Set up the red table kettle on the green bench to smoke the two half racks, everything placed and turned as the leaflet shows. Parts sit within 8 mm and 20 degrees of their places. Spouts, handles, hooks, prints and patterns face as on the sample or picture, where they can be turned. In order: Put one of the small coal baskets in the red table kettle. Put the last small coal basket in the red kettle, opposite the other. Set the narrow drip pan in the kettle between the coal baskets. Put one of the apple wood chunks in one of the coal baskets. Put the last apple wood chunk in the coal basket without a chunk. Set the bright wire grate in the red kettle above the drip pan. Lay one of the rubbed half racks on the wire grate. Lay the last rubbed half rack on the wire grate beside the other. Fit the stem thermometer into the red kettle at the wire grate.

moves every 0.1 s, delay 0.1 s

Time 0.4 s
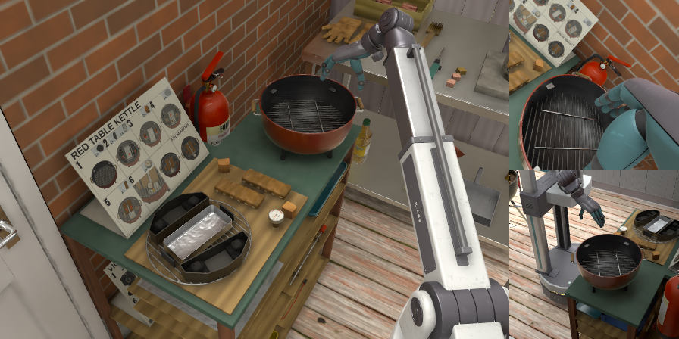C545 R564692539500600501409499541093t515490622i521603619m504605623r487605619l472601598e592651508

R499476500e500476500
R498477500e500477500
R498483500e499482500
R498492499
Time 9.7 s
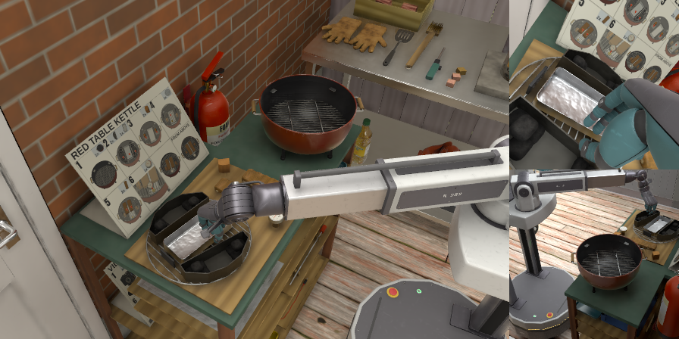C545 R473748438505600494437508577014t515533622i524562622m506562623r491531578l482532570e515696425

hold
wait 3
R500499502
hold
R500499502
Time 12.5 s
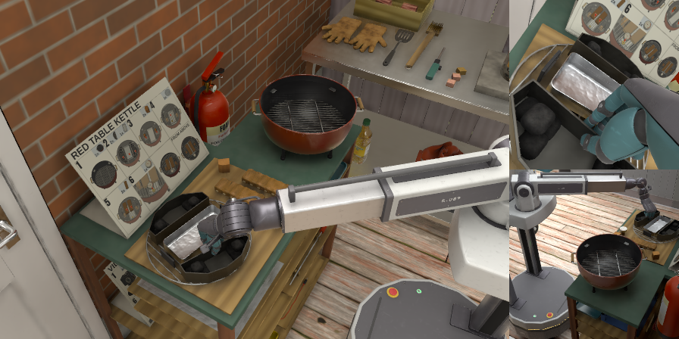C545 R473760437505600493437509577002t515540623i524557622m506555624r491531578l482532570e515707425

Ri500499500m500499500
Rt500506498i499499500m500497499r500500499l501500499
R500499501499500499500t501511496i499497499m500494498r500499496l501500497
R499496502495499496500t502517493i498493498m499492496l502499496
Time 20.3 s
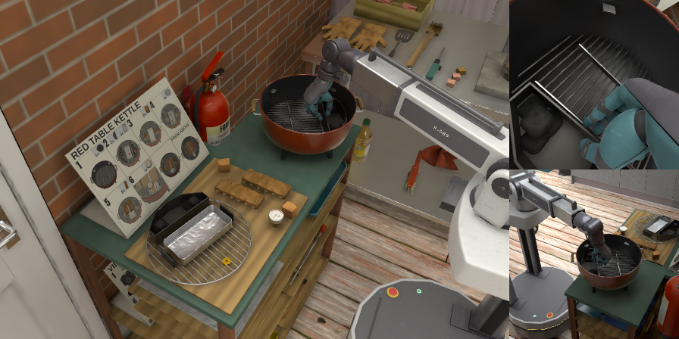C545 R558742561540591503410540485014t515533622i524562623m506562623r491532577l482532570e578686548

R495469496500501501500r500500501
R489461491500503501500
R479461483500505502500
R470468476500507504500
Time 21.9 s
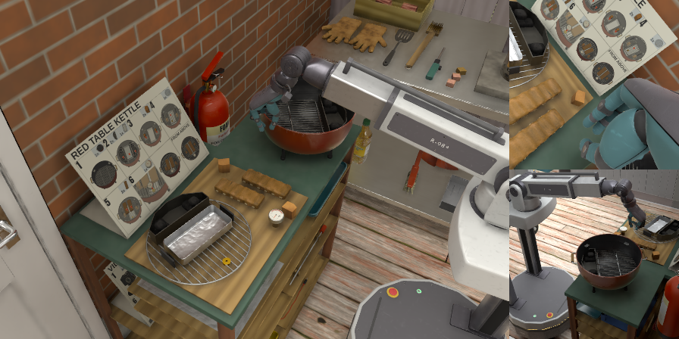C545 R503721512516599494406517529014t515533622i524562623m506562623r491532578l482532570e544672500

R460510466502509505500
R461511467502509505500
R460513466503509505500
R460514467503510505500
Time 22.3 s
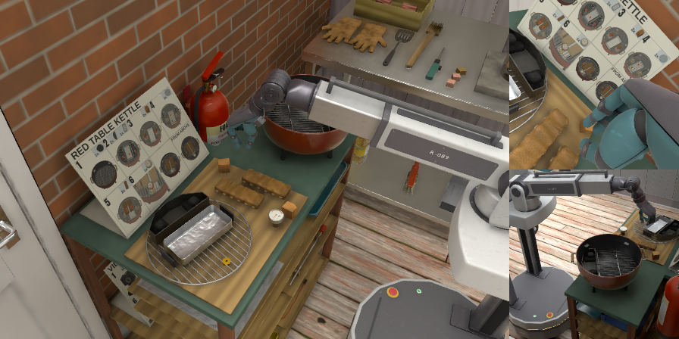C545 R486726497508600496410509542014t515533622i524562623m506562623r491532578l482532570e532677484

R461514467503510505500
R462516467503509505500
R462518468503509505500
R462520468503509505500
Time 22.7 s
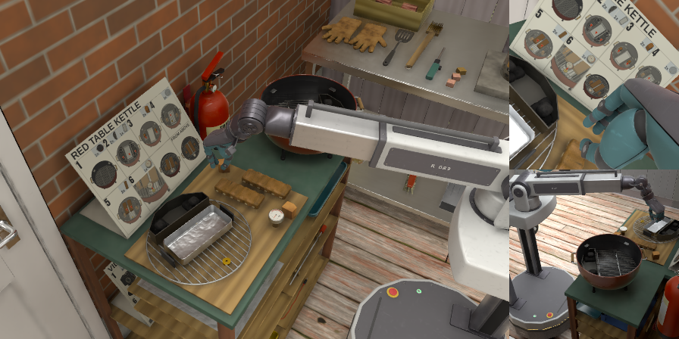C545 R472731484502600499415502553014t515533622i524562623m506562623r491532578l482532570e519684467

R463521469503509505500
R464524470503509504500
R468527473503507503500
R473529478502504502500
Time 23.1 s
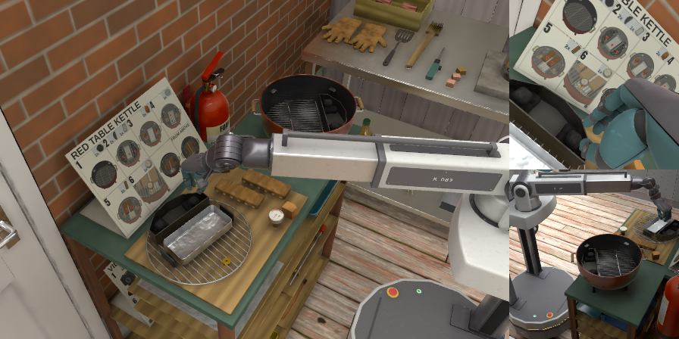C545 R456741470496600504423495564014t515533622i524562623m506562623r491532578l482532570e505695451

R482526486
R491519494
R498510498
hold
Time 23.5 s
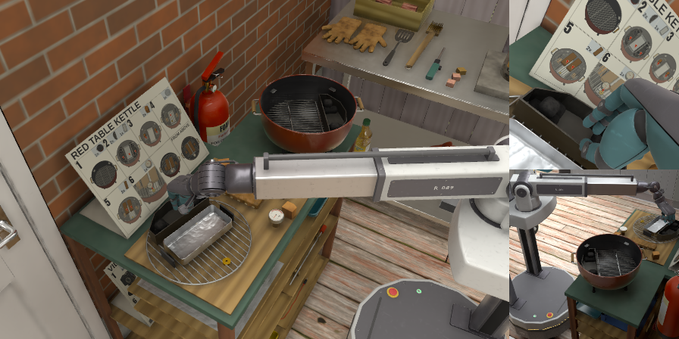C545 R449751464495600505425493565014t515533622i524562623m506562623r491532578l482532570e500703446

hold
hold
R500500502
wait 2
R501500502
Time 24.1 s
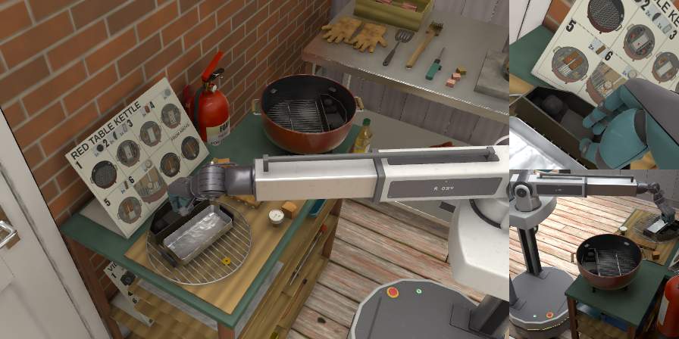C545 R449751464495600505425493565014t515533622i524562623m506562623r491532578l482532570e500703446

hold
R500500502
hold
hold
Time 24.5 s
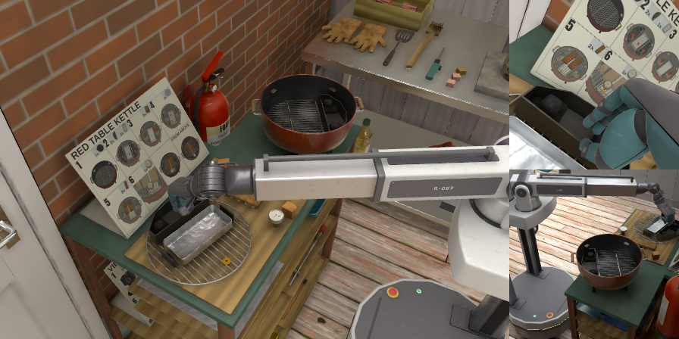C545 R449751465495600505425493565014t515533622i524562623m506562623r491532578l482532570e500703447

R500506500500501500500
R500513500
R500516500
R500515501
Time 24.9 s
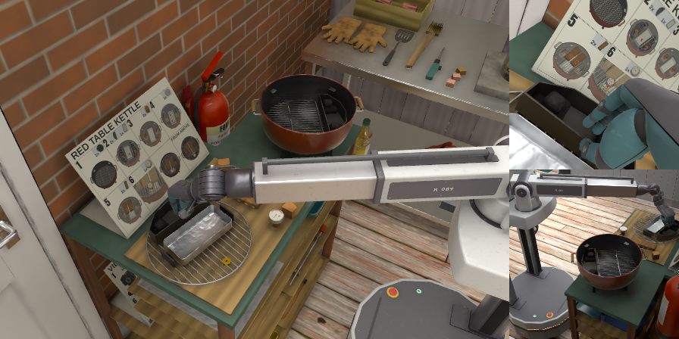C545 R449756464495600505425493566014t515533622i524562623m506562623r491532578l482532570e500707446

R500513501
R500510501
R500506501
hold
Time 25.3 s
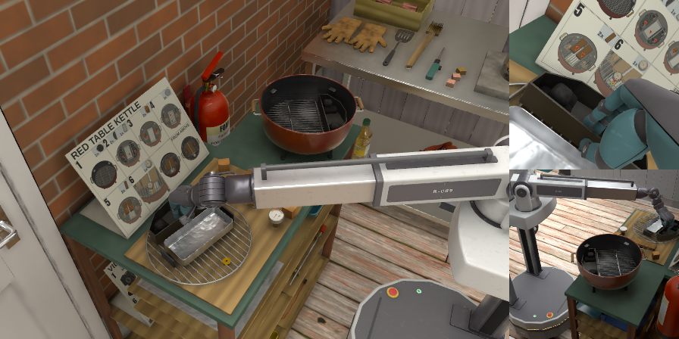C545 R449760464495600505425493566014t515533622i524562623m506562623r491532578l482532570e500710446

hold
Rt500503500i500496499m500497500
Rt500504500i500495499m500496500
Rt500504500i500497499m500496500
Rt500503500m500496500
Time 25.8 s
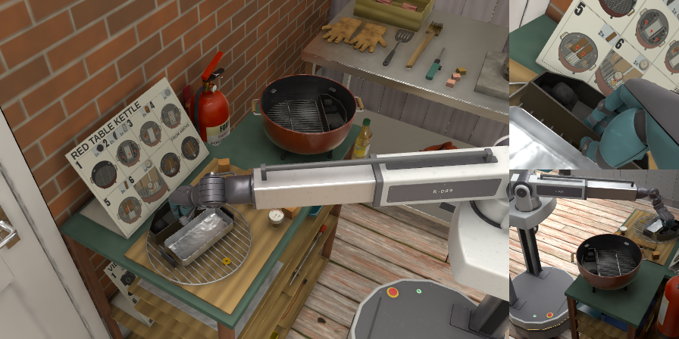C545 R449760464495600505425493566006t515537622i524557622m506558623r491532578l482532570e500710446

Rt500503500i500497499m500496500
Rt500504500i500502500m500496500
Rt500499500i500503501m500496500
hold
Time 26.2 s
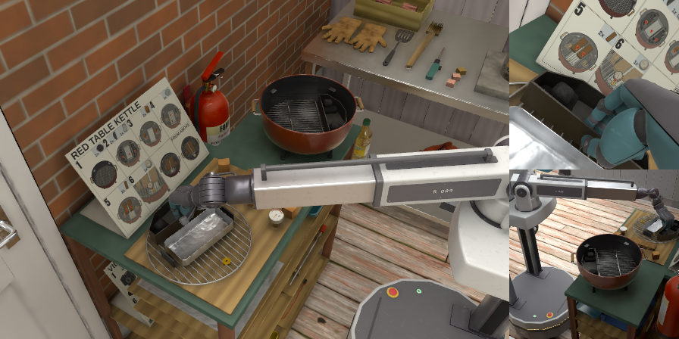C545 R449760464495600505425493566004t515538622i524559622m506554623r491532578l482532570e500710446

Rm500501500
Ri500499500m500501500
Ri500496499
Ri500495499
Ri500496499
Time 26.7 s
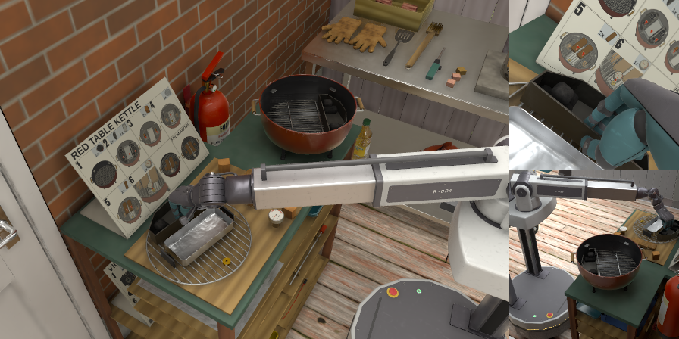C545 R449760464495600505425493566004t515537622i524556622m506554623r491532578l482532570e500710446

Ri500496499
Rt501504499i499499500m500497499
Rt501508497i499497499m500495498r500499497l501500498
Rt501511496i499496499m499494497r500499496l502499496
Rt501509497i499496499r500499496
Rt501509497r500499496l502499496
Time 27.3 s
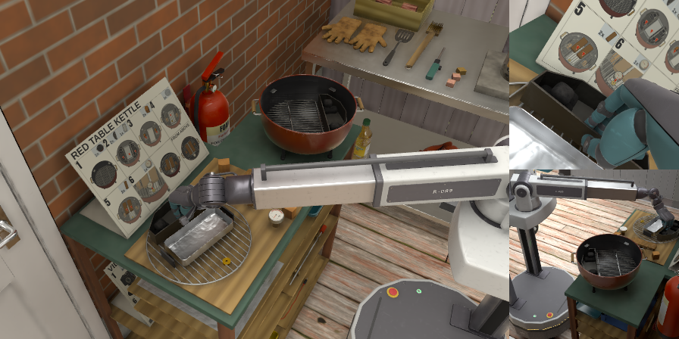C545 R449760464495600505425493566000t515539621i524554621m506553623r492531575l482531567e500711446

Ri499496499m500494498r500499496l501499496
Rr500499496l501499496
R501499500r500499496l501500496
Rr500499496l501500497
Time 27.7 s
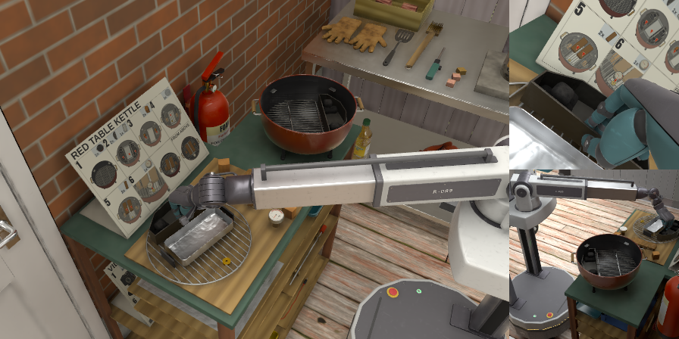C545 R449760464495600505425493566000t515539621i524553621m506552623r492530571l483530562e500710446

Rr500499496l501500497
R500499501r500499496
hold
R500498501500500501500t501512496i499496499m499494497r500500496l500501499
R501494501503500504500t502517493i498493498m499491495
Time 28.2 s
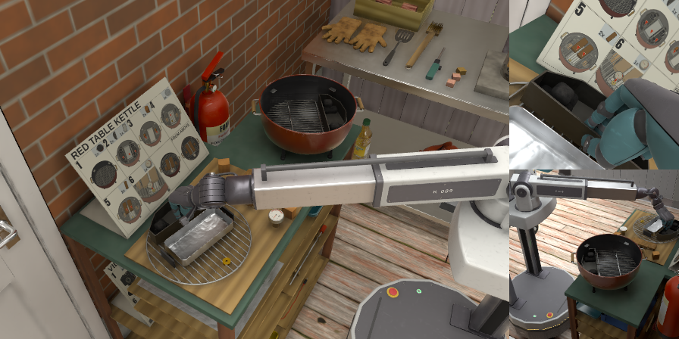C545 R449760464495600505425492566000t515539621i524553621m506552623r492528566l483530558e500710446

R501490500507499508500t502518492
R502484499509499510500t502518492i498491497m499489495
R503478501508499509500r500500498
R508467507505498505500m499489494l501500500
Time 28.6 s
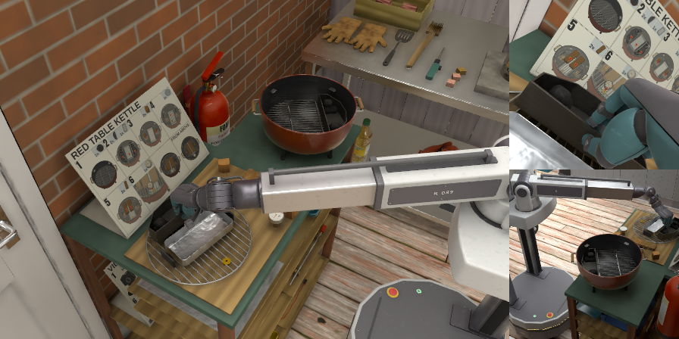C545 R450754464482597516426476563000t514539621i523553621m505552624r492529565l483531557e506710442

R514457514502496502500
R521456523500493501500
R527460529500492500500
R531466533500491500500
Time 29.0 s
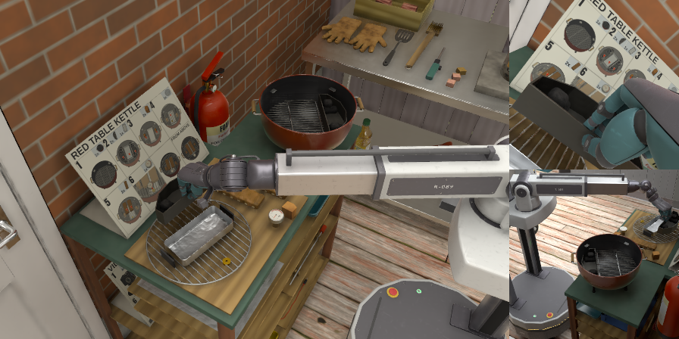C545 R458737473479597515421474556000t514539621i523553621m504552623r492528564l483531556e517696452

R532470535500491500500
R534474537500491500500
R534477538500491500500
R536478540500491501500
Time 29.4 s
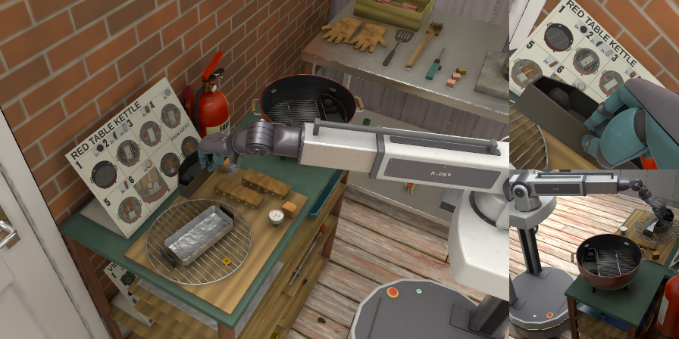C545 R471726488478597512415474545000t514539621i523553621m504552623r492528564l483531556e532686469

R536480540500491501500
R536482540500491500500
R536484541500491500500
R536485541501491500500
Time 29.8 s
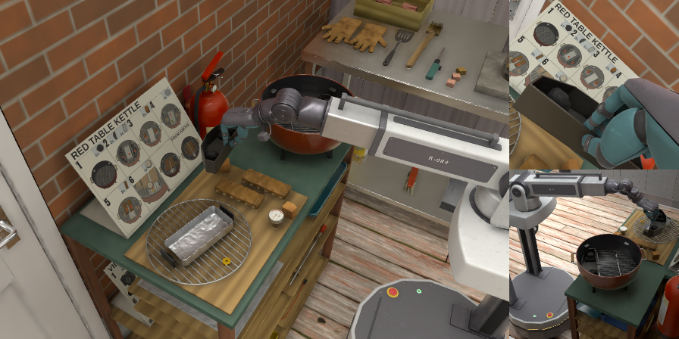C545 R486718505475597509409474533000t514539621i523553621m504552623r492528564l483531556e548680487

R536486541501491500500
R537487542500490500500
R537489541500490500500
R537491542500491499500
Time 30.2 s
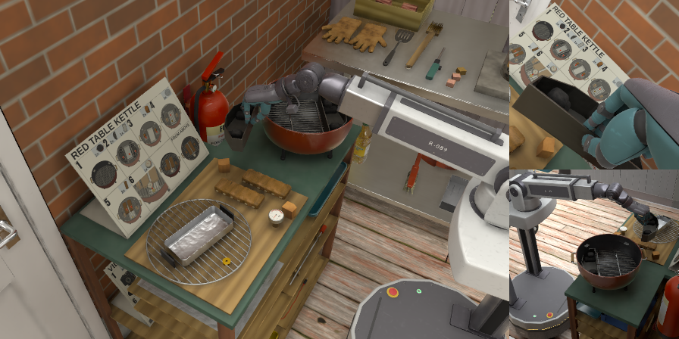C545 R502713523474596506406473520000t514539621i523553621m504552623r492528564l483531556e562676505

R537493542500491499500t501519492i498492497m501488494
R536494541500491500500
R536496542500491500500
R537501543500491500500
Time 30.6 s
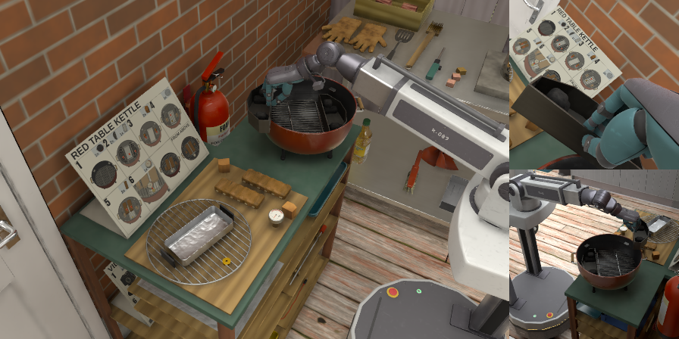C545 R517710541474596503404474507000t514539622i523553621m505552623r492528564l483531556e575674525

R536507541500491500500
R532517538500491500500
R527528532500491499500
R518539522500493499500
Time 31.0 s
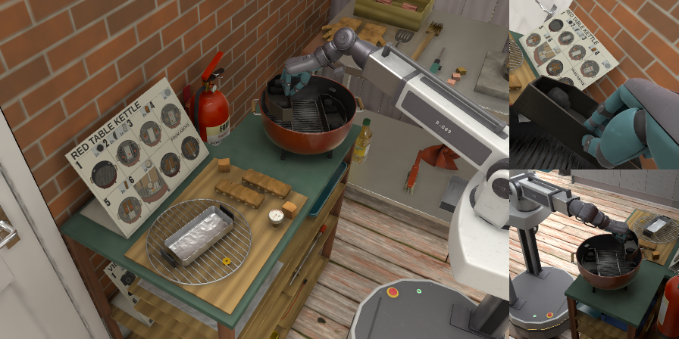C545 R530718557474596499404474494000t514539622i523553621m505552623r492528564l483531556e585680543

R509543511500495500500
R502535504
R501523501
R500511500
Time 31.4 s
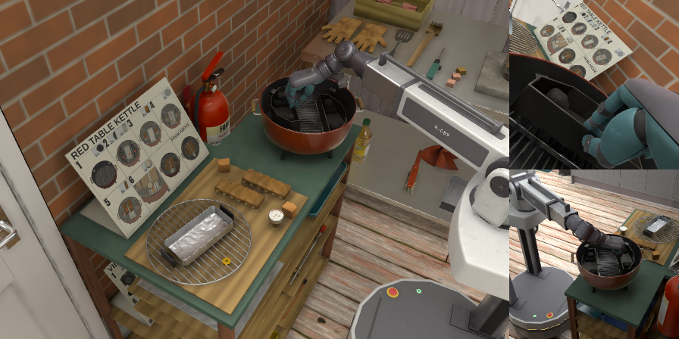C545 R533733560474596498404473489000t514539622i523553621m505552623r492528564l483531556e586693548

hold
hold
hold
hold
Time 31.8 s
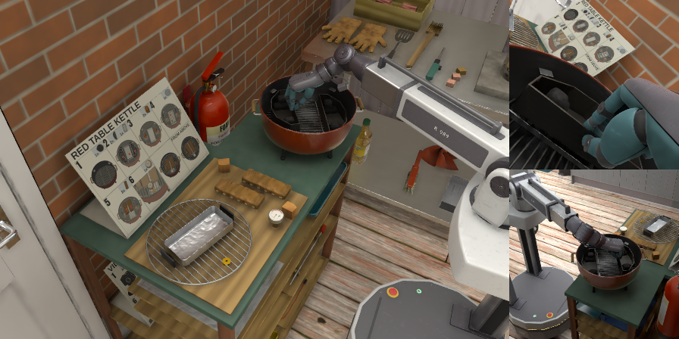C545 R533733560474596498404474490000t514539622i523553621m505552623r492528564l483531556e586693547

hold
R499499500
hold
hold
hold
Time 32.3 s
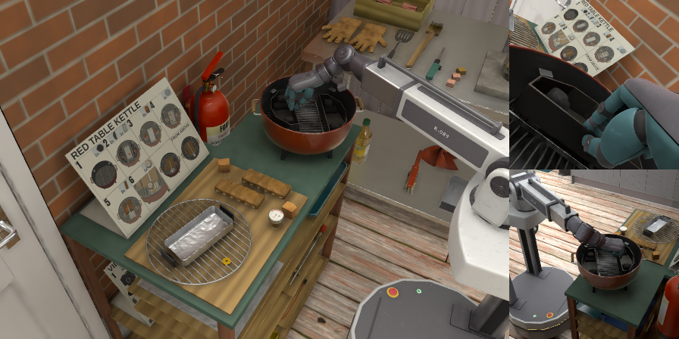C545 R533733560474597498404474490000t514539622i523553621m505552623r492528564l483531556e586693547

R495504498502502502500
R492508497504505503500
R493511497504504503500
R497512498502502502500i499493498m500488493
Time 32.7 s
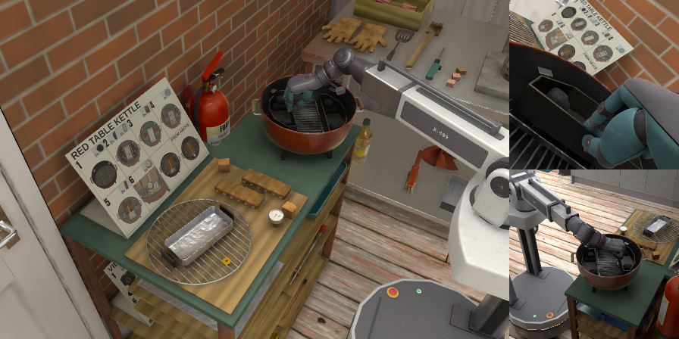C545 R531736559471596502404472493000t514539622i523553621m505552623r492528564l483531556e586697543

R499511500501501501500
R500509500
R500505500
hold
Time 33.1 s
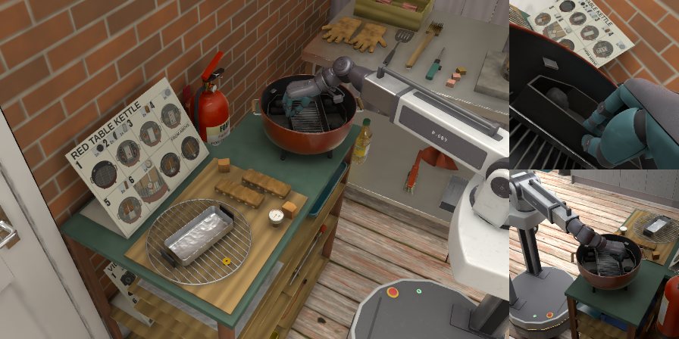C545 R530741559470595504405471494000t514539622i524552620m507552623r492528564l483531556e586700543

hold
R499500500t501514494i499495498m498491495
Rt500505498i499498499m499497498r500500499
Rt500499500i500501500m500501500r500500501
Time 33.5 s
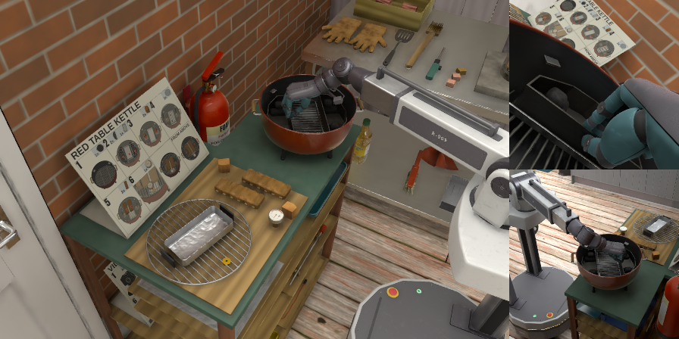C545 R530741559470595504405471493000t514538622i524553621m507553623r493528564l483531556e586700543

Rr499500500
Ri500501500m500501500r500500499
Rt500499500r500500499
Rt500497500i500503501m500503500
Rt500493500i500508502m500507500r500500503l500500502
Rt501495500m500508500r500499505l499500508
Rt501498500m499505499r499502509l499500507
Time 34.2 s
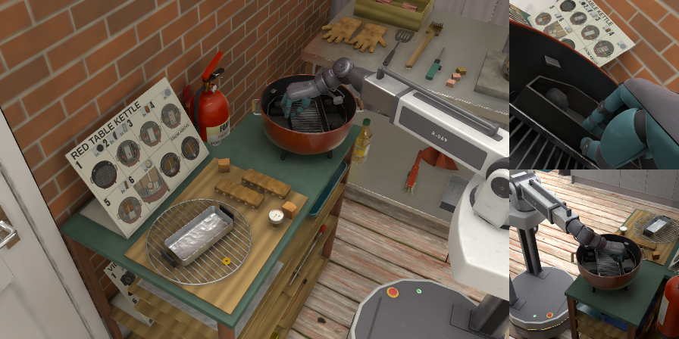C545 R530741559470595504405470493012t514532622i524559622m507559624r493528566l483530558e586700543

Rt501501500r499502507l500501509
Rr499501504
Rr500501503l500502505
Rt500501500r500501503l500501502
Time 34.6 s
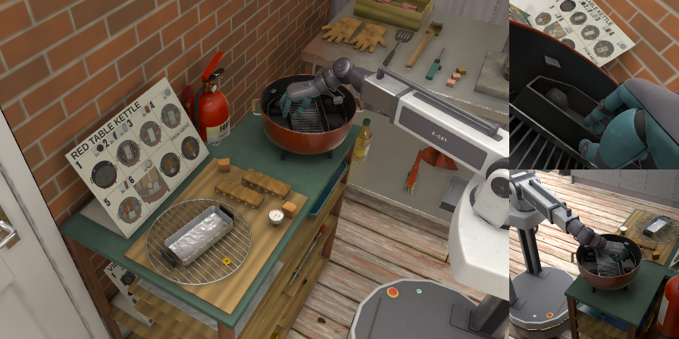C545 R530741559470595504405470493015t515532622i524562623m506562623r492530576l482532568e586700543

Rl500501502
Rl500501502
hold
R500499501
R500491501
R499481500
R497470496500504499500
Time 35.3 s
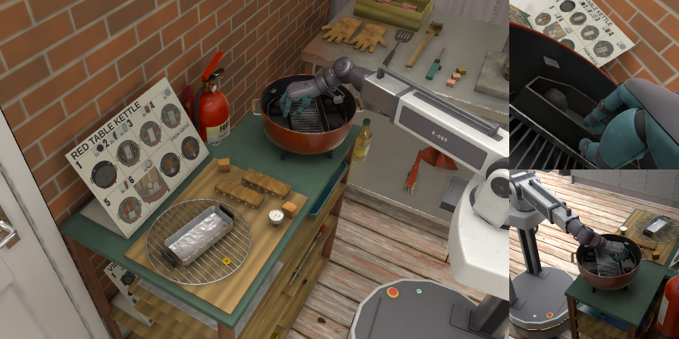C545 R530738559470595504405470493014t515533622i524562623m506562623r492531578l482533570e586697543

R494462492500508498500
R491466487500513498500
R488475483499517498500
R486483479499518498500
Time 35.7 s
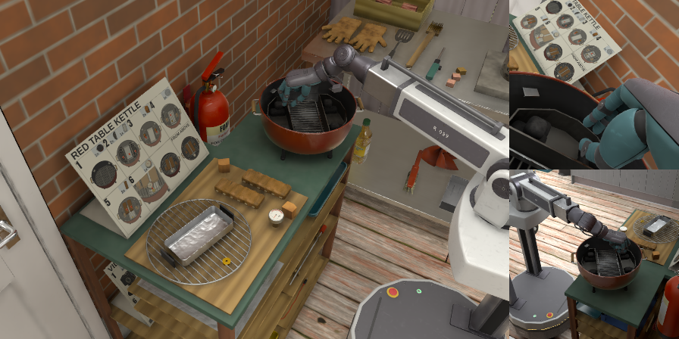C545 R528724555473596508404473507014t515533622i524562623m506562623r492531578l482533570e583685532

R484487477499519497500
R484491476499519497500
R483494475499519498500
R483498475499518498500
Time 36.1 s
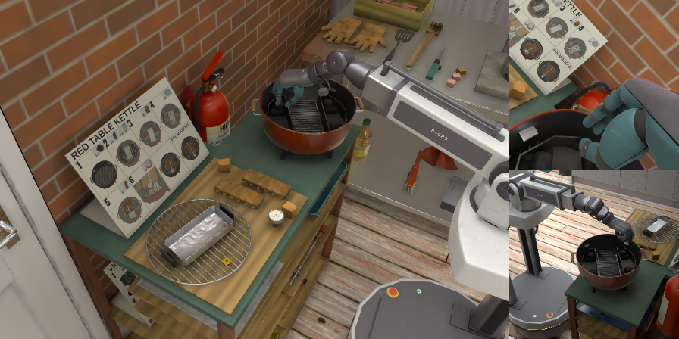C545 R522719545480597513409477534014t515533622i524562623m506563623r492531578l482533570e576680514

R483500475498518497500
R483501475498519498500
R483502475498519498500
R484503476498518498500
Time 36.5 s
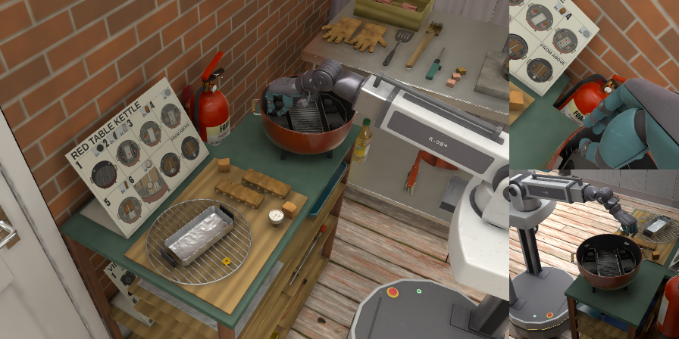C545 R515719533487598515421481558014t515533622i524562623m506563623r492531578l482533570e566679499

R484504476497518498500
R484506476497519498500
R484507477497519498500
R484507477497518499500
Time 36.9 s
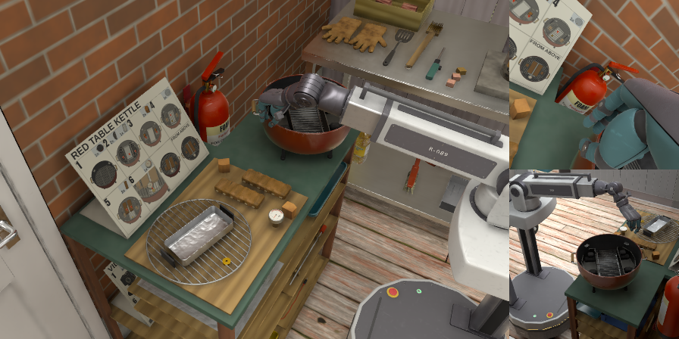C545 R509721522494599514439485578014t515533622i524562623m506563623r492531578l482533570e553679486

R484507477497518499500
R484508477497519499500
R484509477497519499500
R484510477497518499500
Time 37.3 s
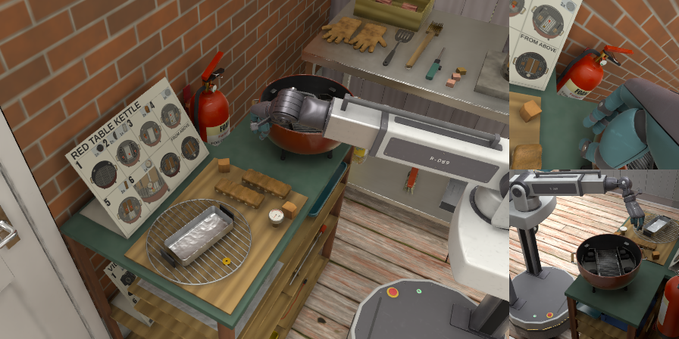C545 R503724512498599511463490592014t515533622i524562623m506563623r492531578l482533570e539681475

R485509478497518499500
R485510478496519499500
R485511478496519500500
R485511478496518500500
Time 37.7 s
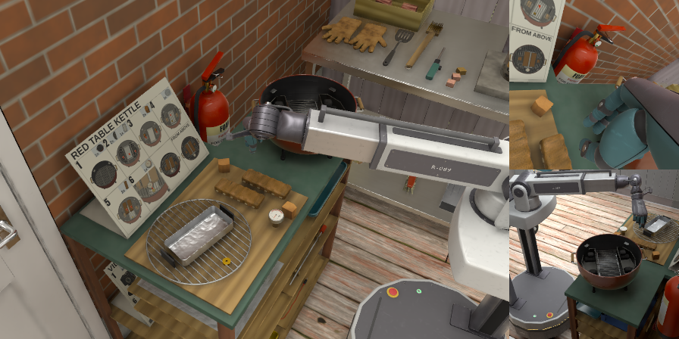C545 R497728501502600506489494599014t515533622i524562623m506563623r492531578l482533570e525683466

R486511479497518500500
R486512479497518501500
R486512479497518501500
R486513479496518501500
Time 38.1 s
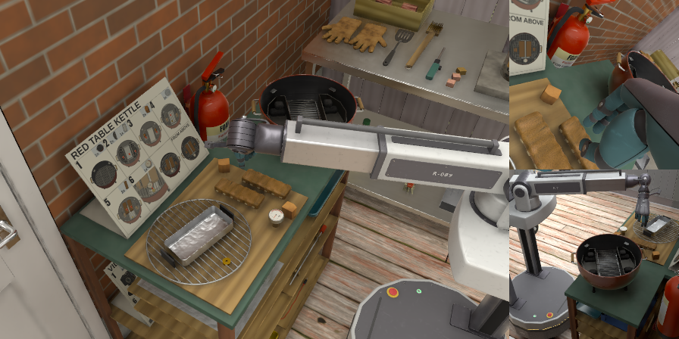C545 R491733491501600501516499599014t515533622i524562623m506563623r492531578l482533570e513686459

R486514479496518501500
R487514480497518501500
R487514480497519501500
R487515480497519502500
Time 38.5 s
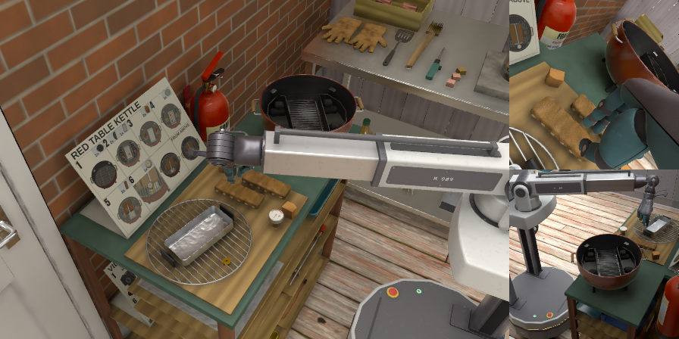C545 R486739481499600497543503590014t515533622i524562623m506563623r492531578l482533570e501690454

R487517480497518502500
R487521478497516502500
R486523478498512502500
R489523484499507501500
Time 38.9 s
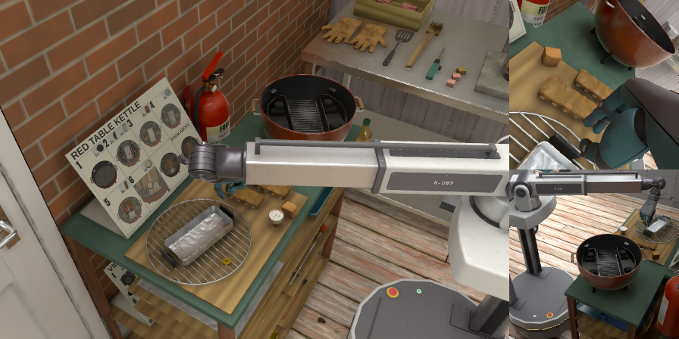C545 R480747472495600494564508577014t515533622i524562623m506563623r492531578l482533570e491697449

R494518492
R498510497
R500503499499500500500
hold
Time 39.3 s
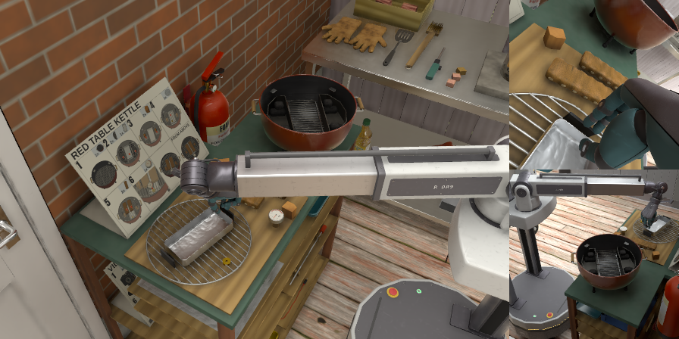C545 R478754468494600494567509574014t515533622i524562623m506563623r492531578l482533570e489701448

hold
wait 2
R500500502
R501500502
R501500502
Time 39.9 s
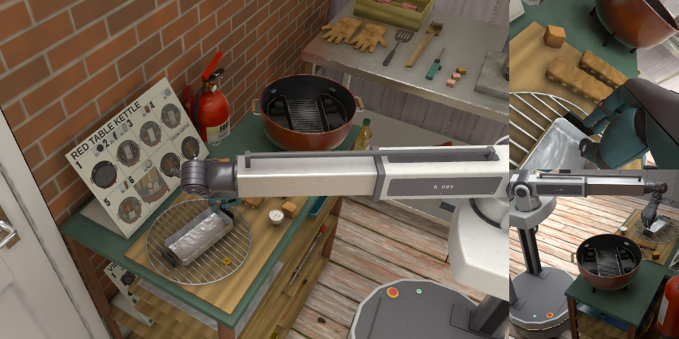C545 R478754468494600493567509574014t515533622i524562623m506563623r492531578l482533570e489701448

hold
hold
R500506502
R499512502
R499513501
